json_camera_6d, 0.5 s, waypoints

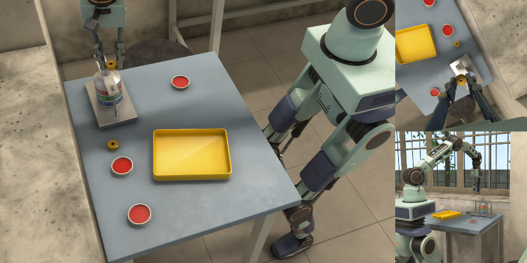R -217 -178 1060, -6 62 78, -99 4 -11, 28. Base. Camera 929, 5 -63 -78
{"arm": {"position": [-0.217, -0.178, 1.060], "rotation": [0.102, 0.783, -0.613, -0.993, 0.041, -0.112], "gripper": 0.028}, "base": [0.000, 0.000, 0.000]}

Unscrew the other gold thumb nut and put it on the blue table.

{"arm": {"position": [-0.175, -0.062, 1.051], "rotation": [-0.646, 0.569, -0.509, -0.761, -0.531, 0.372], "gripper": 0.020}, "base": [0.000, 0.000, 0.000]}
